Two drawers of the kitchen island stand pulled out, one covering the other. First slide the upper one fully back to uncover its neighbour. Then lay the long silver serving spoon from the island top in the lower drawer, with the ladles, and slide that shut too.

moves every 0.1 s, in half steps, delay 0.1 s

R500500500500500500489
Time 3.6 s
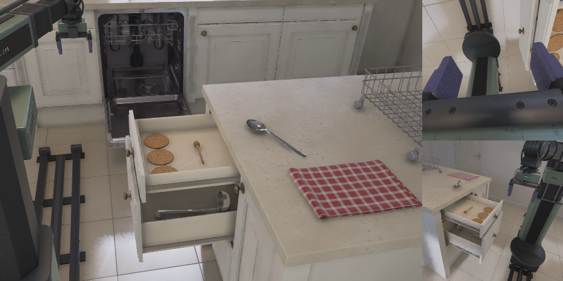C533 R387661636500600500597500526094e383612612

R511500496501500492500
R526498492504500480472
R541494486509500471500
R555488481511502461469
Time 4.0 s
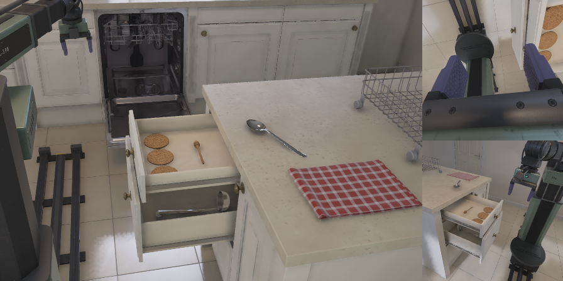C533 R392661635513599503596486526066e382612608

R563482476512502453500
R566472475511500450474
R568462475512500448500
R568454475515502447478
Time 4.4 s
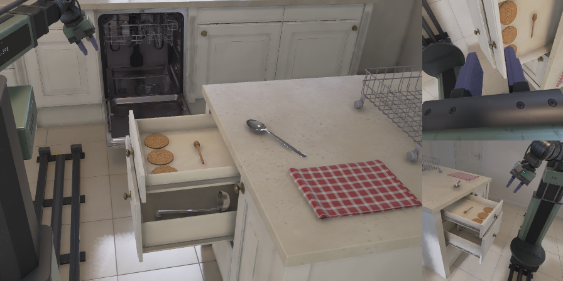C533 R407655629548587512584451522026e380612599

R565450476514502449500
R560446479512500453488
R550450481509500460500
R538458484508502468500
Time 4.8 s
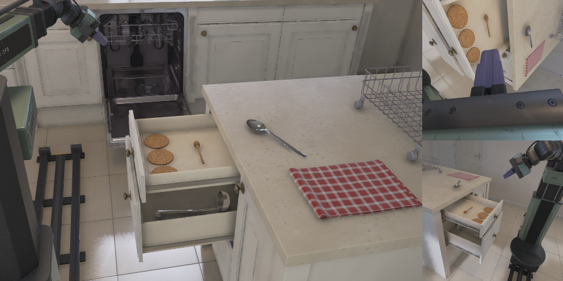C533 R420644624574565518563424516000e380613591

R524470491504500480500
R511486496502500490500
hold
hold
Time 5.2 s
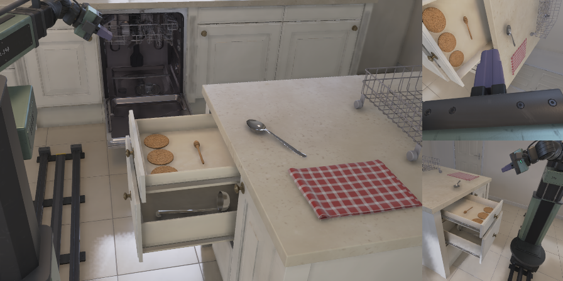C533 R423640623580557520556418514000e380613589

hold
R500502500
R500506500
R500512500e502512501
R500520500e502520501
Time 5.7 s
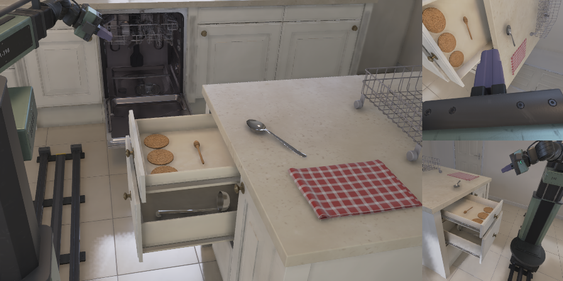C533 R423641623580557520555418514000e380613589

R500528500e502526501
R500534500e502532501
R500538500e502538501
R500544500e502540501
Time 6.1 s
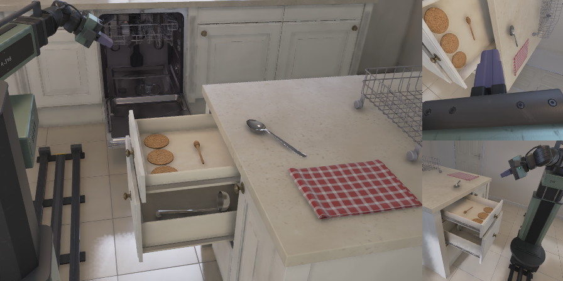C533 R423648623580557520555418514000e380619589

R500550500e502542501
R500554500e504542502
R500554500e504542502
R500552500e502542501
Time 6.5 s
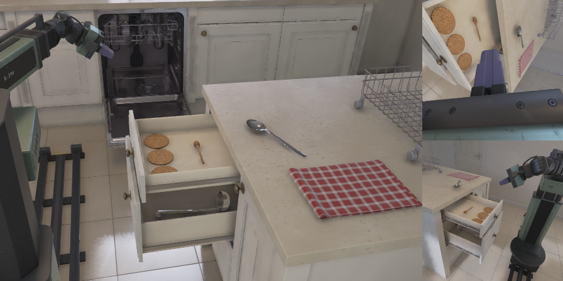C533 R423660623579559519557419514000e380631589

R500552500e502542501
R500550500e502542501
R500552500e502542501
R499550502e501542503
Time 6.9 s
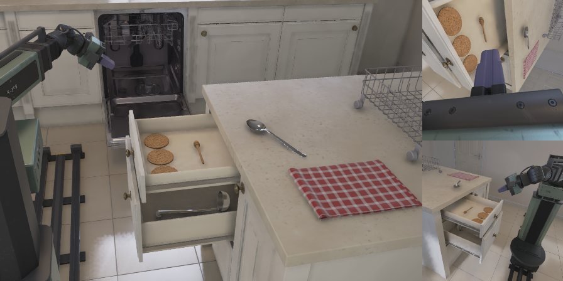C533 R423670623578559519557419514000e380641589

R500550500e499542502
R500550500e500542500
R500550500e502542501
R500552500e502542501
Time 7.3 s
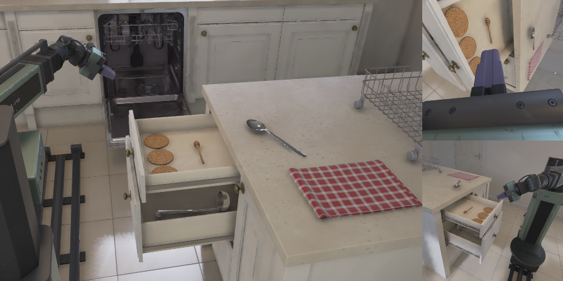C533 R423680623579559519557419514000e380651589

R500552500e502542501
R500548500e500542500
R500550500e500542500
R500552500e502542501
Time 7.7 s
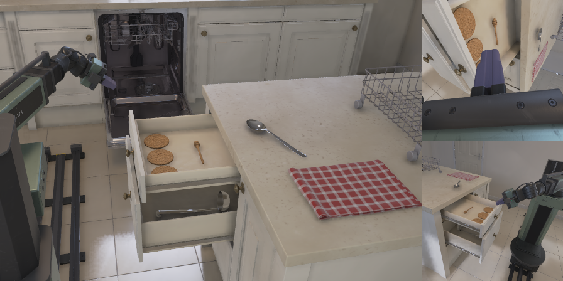C533 R423690623579559519557419514000e380661589

R500552500e502542501
R500552500e500542500
R500552500e500542500
R500552500e500542500
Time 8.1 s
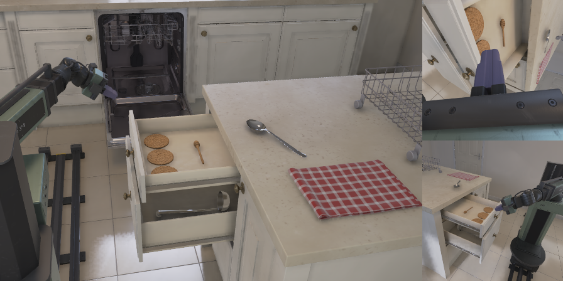C533 R423699623578559519557419514000e381669589

R500552500e500542500
R500550500e500542500
R500550500e500542500
R500548500e500542500
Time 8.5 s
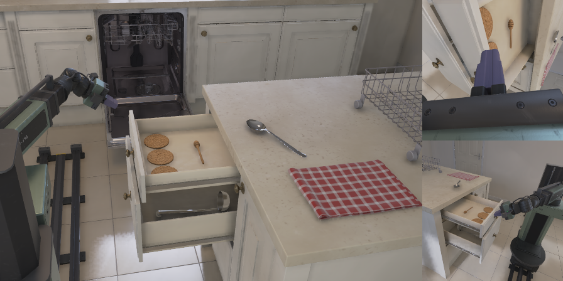C533 R423710623578559519557419514000e381681589

R500550500e500542500
R500552500e500542500
R500550500e500542500
R500552500e500542500
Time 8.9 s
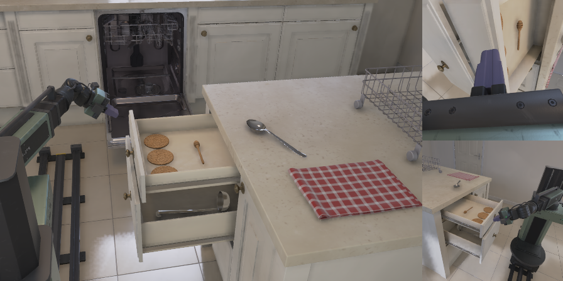C533 R423720623579559519557419514000e380691589

R500552500e500542500
R500550500e500542500
R500548500e500542500
R500548500e500542500
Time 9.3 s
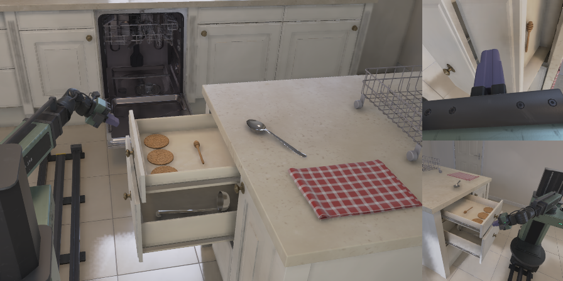C533 R423730623579559519557419514000e380701589

R500546500e498542499
R500540500e498542499
R500532500e498534499
R500522500e500522500
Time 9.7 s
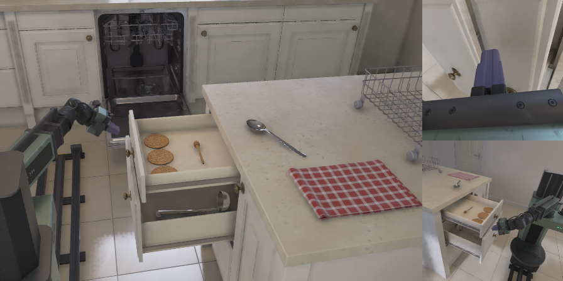C533 R423738623580557520555418514000e380710589

R500514500e500512500
R500508500
hold
hold
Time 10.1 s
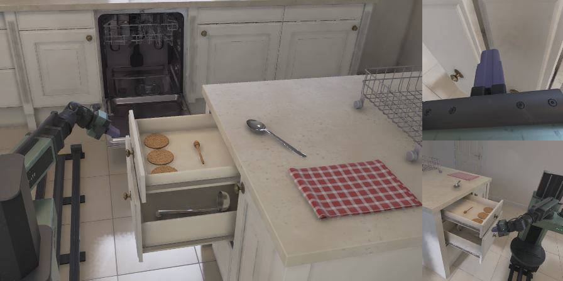C533 R423740623580557520555418514000e380712589

hold
R527502508
R553502513
R559502515
R555502514500500500500
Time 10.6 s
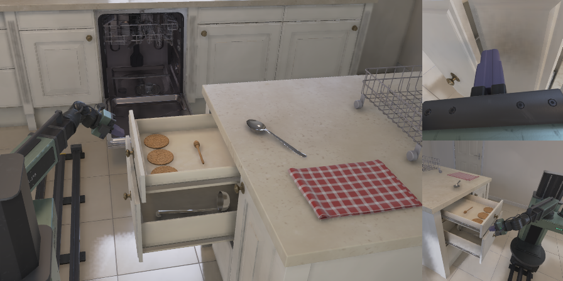C533 R431740625579557520556418514000e387712592

R560502513
R570500516
R581500521
R589500522
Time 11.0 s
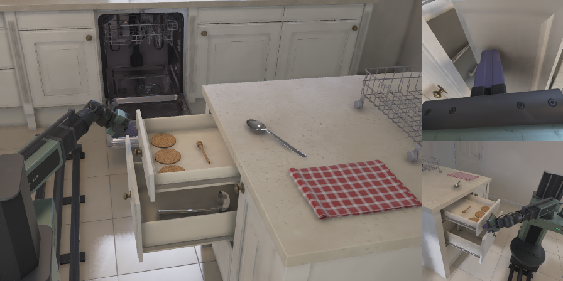C533 R442740628579557520556418514000e396712595

R595500523
R599500524
R601500525
R599500524
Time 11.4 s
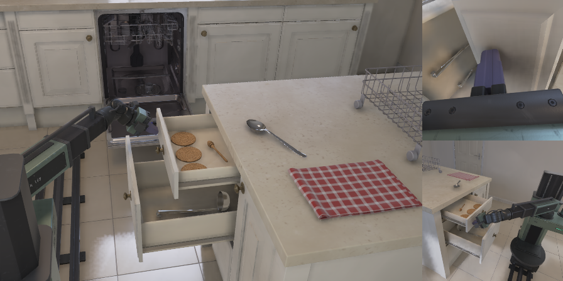C533 R466740634579558520556418514000e418712603

R599500524
R599500524
R601500525
R597500523
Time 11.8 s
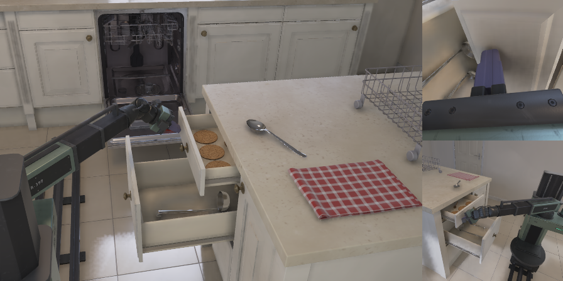C533 R487740639579558519556418514000e438712609

R587500521
R574500520
R563500517
R551500514
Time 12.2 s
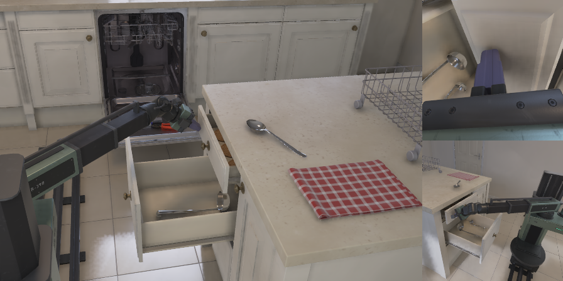C533 R506740644579558519556418514000e453712614

R542500510
R534500508
R527500508
R519500506
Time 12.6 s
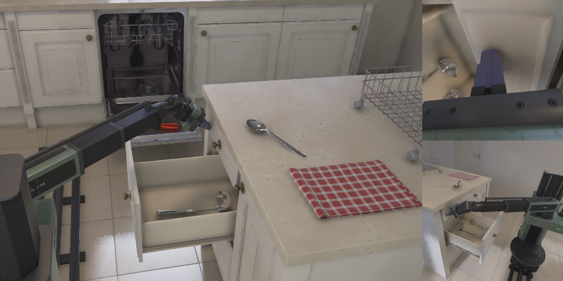C533 R515740646579558519556418514000e461712617

R510500502
hold
hold
hold
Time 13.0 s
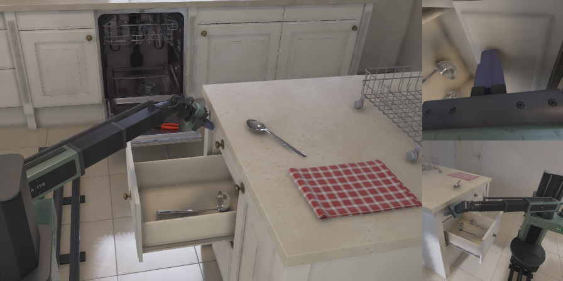C533 R516740646579558519556418514000e462712617

hold
hold
hold
hold
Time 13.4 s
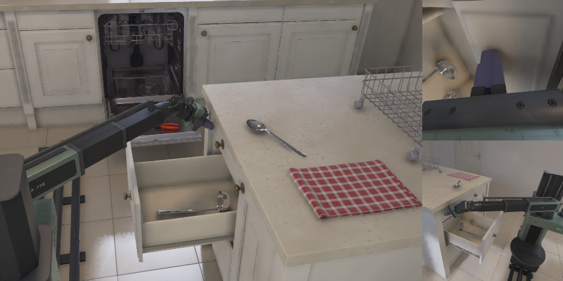C533 R516740646579558519556418514000e462712617

hold
R478500495
R450500489502502501510
R434506495508518508508
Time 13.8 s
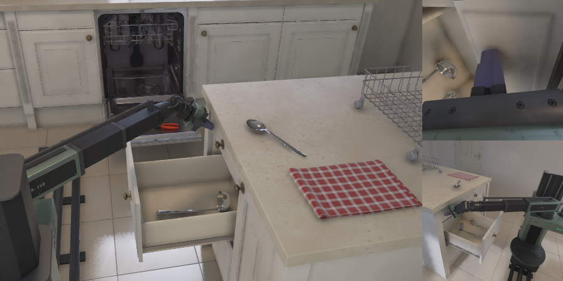C533 R512741645579558519556418513000e457712616

R436518506514534517514
R449524517517542521500
R463526525518548523521
R467528529520550524500
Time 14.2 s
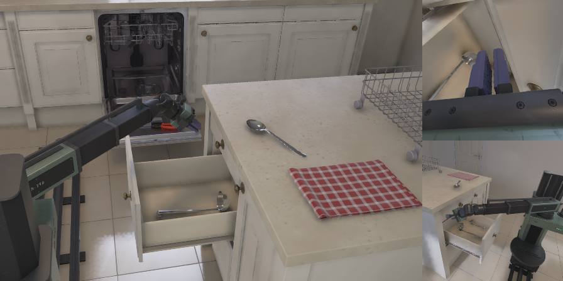C533 R500744647575566506566426489010e449712625

R468530527522550525519
R468528527522550525500
R469528530520550524518
R469528530520548524500
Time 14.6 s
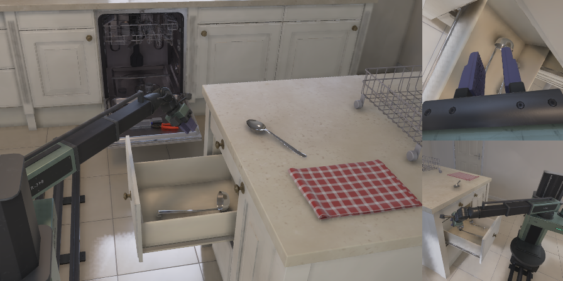C533 R494750653563577493567441456029e450712635

R468528527520548524508
R467524529520550524500
R466522531520550524507
R466520531522548525500
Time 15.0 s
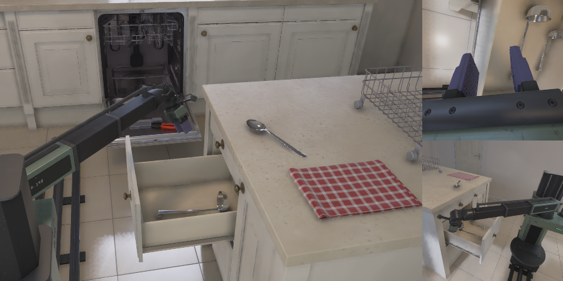C533 R486756660541590485550464421051e453712647

R468518532522548525508
R468516532520548524500
R467514534520548524507
R468508532521546522500
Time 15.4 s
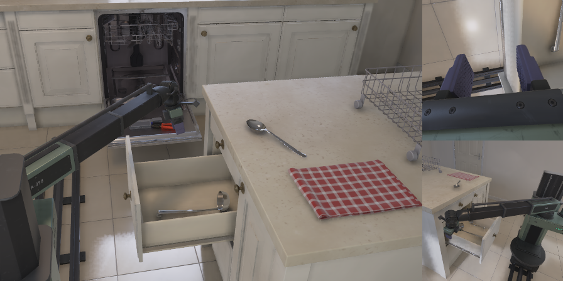C533 R478760667518598488521484403066e457712652

R472506529519544522504
R478504525516536518500
R485502519512526512500
R491498509508514508500
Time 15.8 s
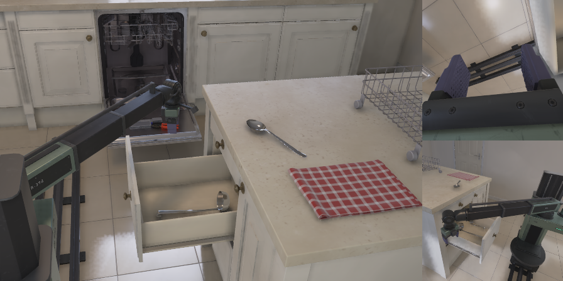C533 R473761673503600497494497400070e458712653

hold
R500500500
hold
hold
R501496498
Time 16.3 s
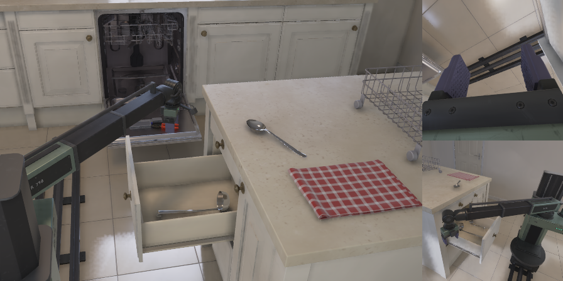C533 R472761674499600500488500401070e459712652

R500486500e500486500
R500476500e499476502
R500466500e500468500
R500458500e500460500
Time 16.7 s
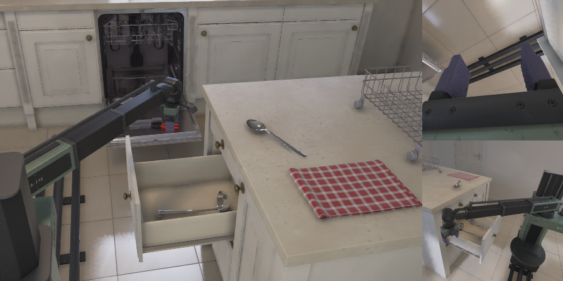C533 R472758674499600500488500401070e459709652

R500450500e500456500
R500444500e500456500
R500444500e500458500
R500442500e500458500
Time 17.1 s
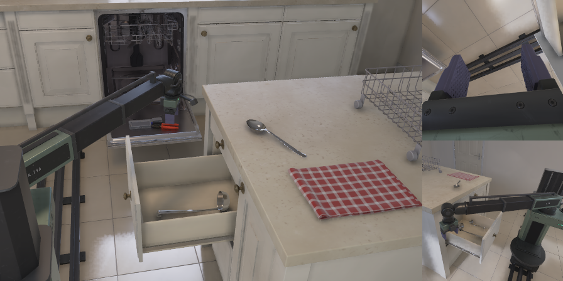C533 R472747674499600500488500401070e459697652

R500444500e500458500
R500444500e500458500
R500442500e500458500
R500442500e500458500
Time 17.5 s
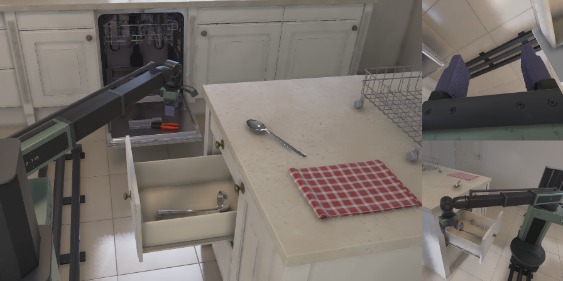C533 R472737674499600500488500401070e459687652

R500444500e500458500
R500444500e500458500
R500444500e500458500
R500442500e500458500
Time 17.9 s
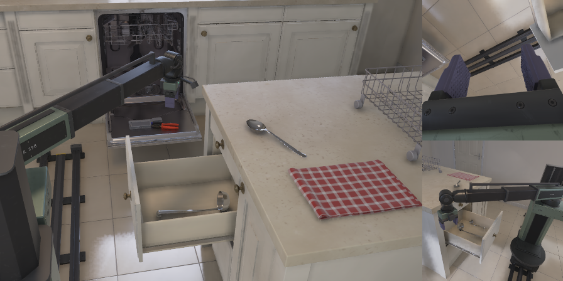C533 R472727674499600500488500401070e459677652

R500444500e500458500
R500444500e500458500
R500444500e500458500
R500444500e500458500
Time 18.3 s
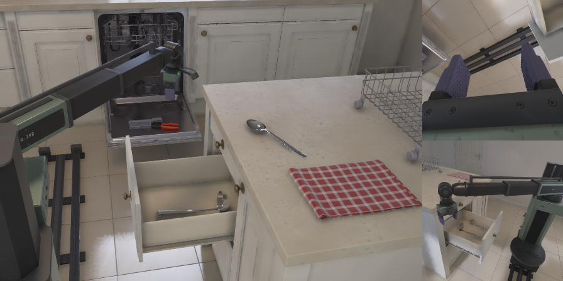C533 R472717674499600500488500401070e459667652

R500444500e500458500
R500444500e500458500
R500450500e500458500
R500458500e500458500
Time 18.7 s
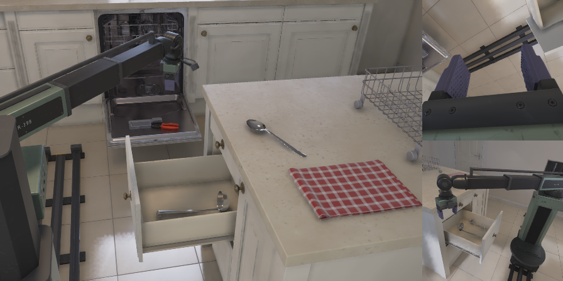C533 R472708674499600500488500401070e459660652

R500470500e500470500
R500486500e500486500
hold
hold
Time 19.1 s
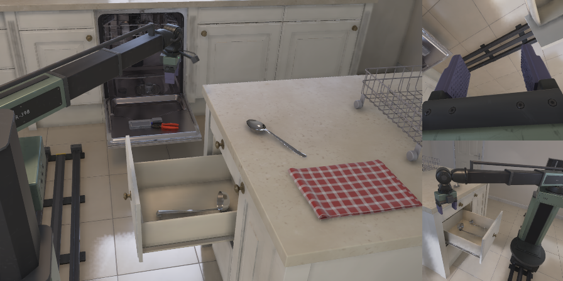C533 R472702674499600500488500401070e459653652

hold
B501500494
B504500484
B507500471
B509500460
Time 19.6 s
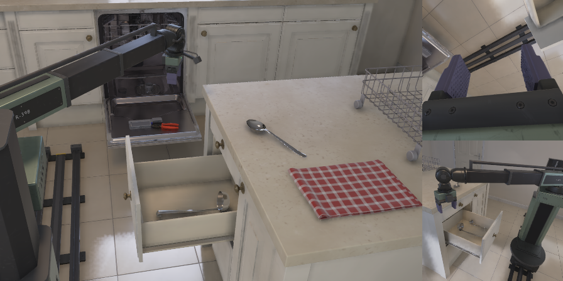C533 R478702671499600500485500401070e466653649

B511500449
B513501441
B515502434
B517502429
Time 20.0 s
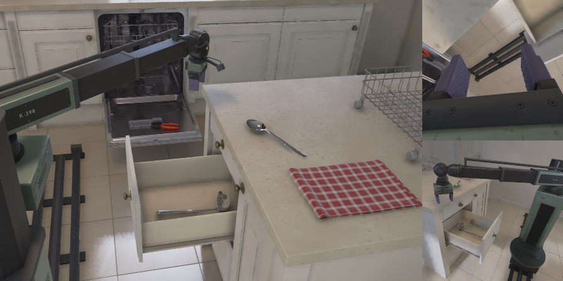C533 R506702656499600500469500405070e493653634

B517503426
B516505426
B516506427
B515506431
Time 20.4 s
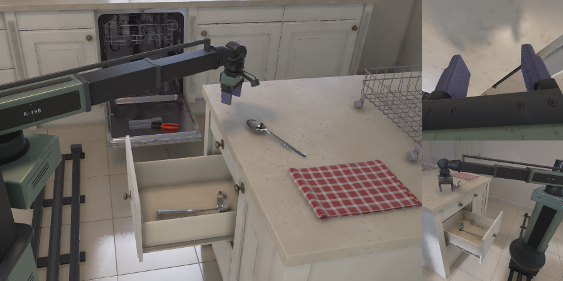C533 R539702626499600501448500415070e522653609

B513506437
B511506444
B509505453
R500500500 B507504464
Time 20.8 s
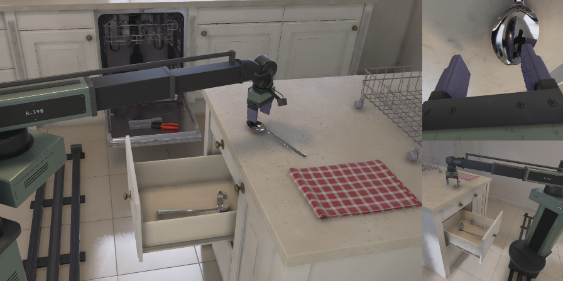C533 R559702597499600501433500426070e538653585

B504503476
B502502488
hold
hold
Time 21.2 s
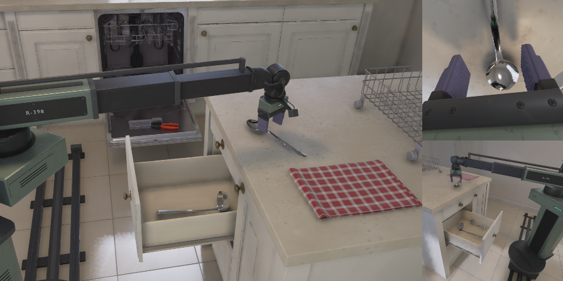C533 R564702586500600501428500430070e541653577

hold
hold
R500502500
R500512500e500512500
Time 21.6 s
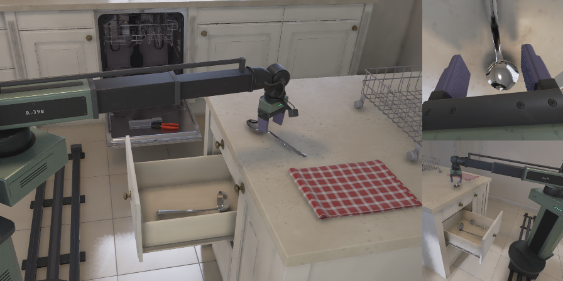C533 R564702587500600501428500430070e541653578

R500526500e500526500
R500536500e500536500
R500532500e500532500
R500518500e500518500
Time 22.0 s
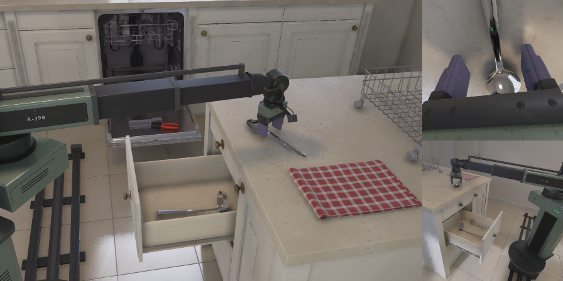C533 R564708586500600501428500430070e541660578

hold
hold
R504500482500500500465
R506500468500500500460
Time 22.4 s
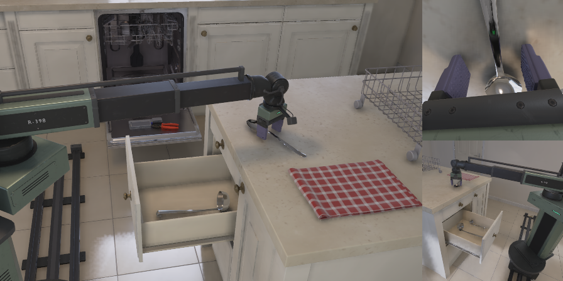C533 R565709585500600500428500430070e541660576

R504500476500500500460
R501500494500500500460
hold
R500500500500500500460
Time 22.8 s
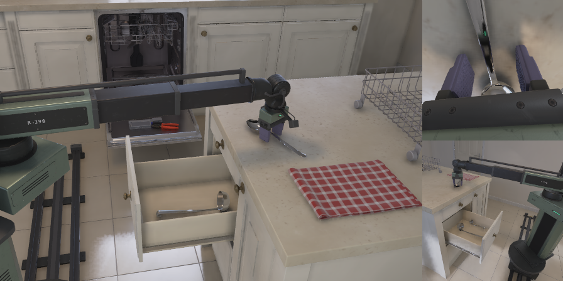C533 R565709582500600501428500431050e542660574

R500500500500500500460
R500500500500500500471
hold
hold
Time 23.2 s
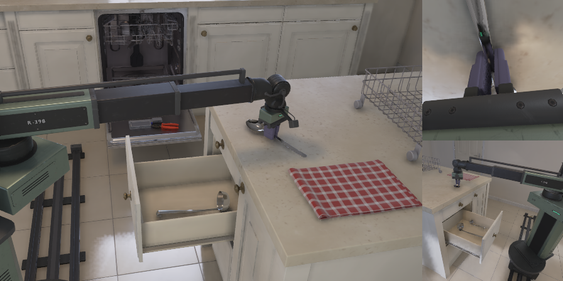C533 R565709582500600501428500431008e542660574

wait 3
R500494500
R500482500e500482500
R500470500e500470500
R500466500e500466500
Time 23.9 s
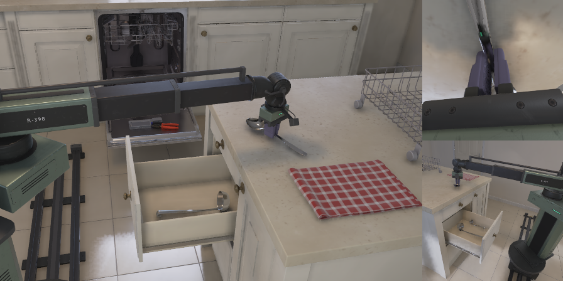C533 R565706582500600500428500431008e541657574

R500474500e500474500
hold
hold
hold
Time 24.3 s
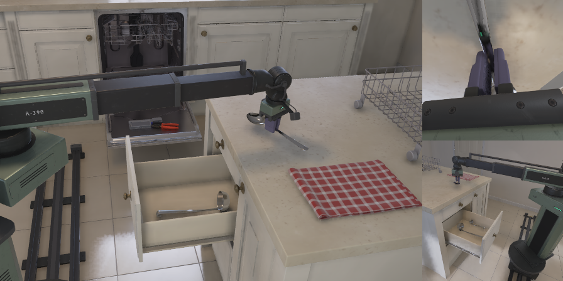C533 R565702582500600501428500431008e542654574

B498498502
B493494508
B486489515
B479485522
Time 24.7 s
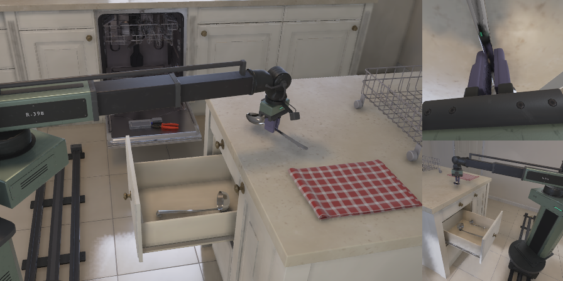C533 R564702583500600500430500429008e541654574

B473480529
B467476535
B461474541
B455471545
